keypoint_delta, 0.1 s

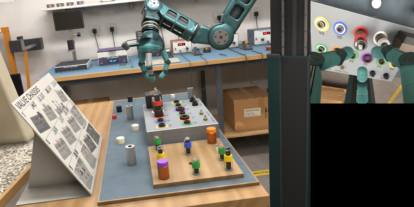R -29 243 1260, 0 100 0, 21 0 98, 34, tips 0 -25 152, 22 13 152, -23 13 152. Base. Camera 452, -3 26 96, 99 10 0

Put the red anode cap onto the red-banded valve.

R489461510494500510506500492t500501500i499499500m501499500 B500500500
